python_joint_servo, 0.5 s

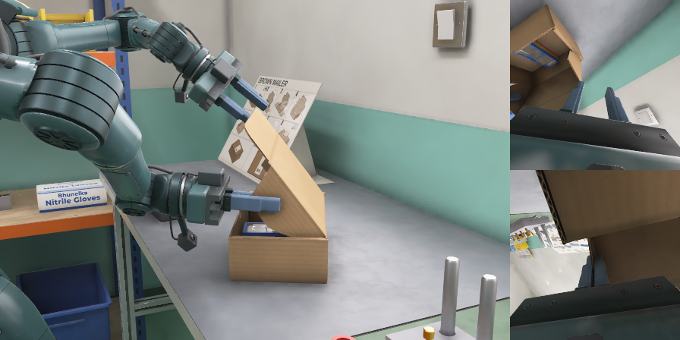R joints 81 10 -123 99 -7 -95 124, 555 -27 126, 100 -6 -8, 6 100 3, 2. L joints 103 59 -104 126 44 -68 34, 525 220 235, 78 0 -63, 44 71 54, 40. Torso joints 338. Base. Camera 555 -816 358, -3 97 -22, 100 3 -1
right.servo_j([1.418, 0.181, -2.141, 1.721, -0.130, -1.656, 2.167])
right.gripper.move(0.002)
left.servo_j([1.789, 1.028, -1.808, 2.195, 0.762, -1.179, 0.600])
left.gripper.move(0.040)
torso.move(0.338)
base.move(0.000, 0.000, 0.000)

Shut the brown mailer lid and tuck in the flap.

right.servo_j([1.416, 0.181, -2.142, 1.718, -0.133, -1.657, 2.172])
right.gripper.move(0.000)
left.servo_j([1.948, 0.800, -1.752, 1.837, 1.342, -1.292, -0.086])
left.gripper.move(0.056)
